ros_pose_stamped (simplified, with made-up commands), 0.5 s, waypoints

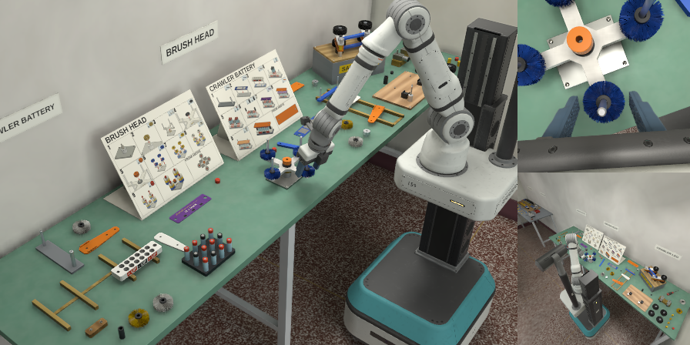R 363 -322 68, -9 -33 -94, -97 26 0, 64. Base. Camera 1761 606 1239, -63 -51 -58, -63 78 0
pose: {position: {x: 0.3630, y: -0.3216, z: 0.0678}, orientation: {x: 0.599, y: -0.782, z: 0.105, w: 0.140}}
gripper: {position: 0.0635}
base: {forward: 0.0000, left: 0.0000, turn_left: 0.000}

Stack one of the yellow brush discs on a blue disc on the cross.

pose: {position: {x: 0.3283, y: -0.3363, z: 0.1603}, orientation: {x: 0.606, y: -0.779, z: 0.096, w: 0.128}}
gripper: {position: 0.0685}
base: {forward: -0.0001, left: 0.0000, turn_left: 0.000}
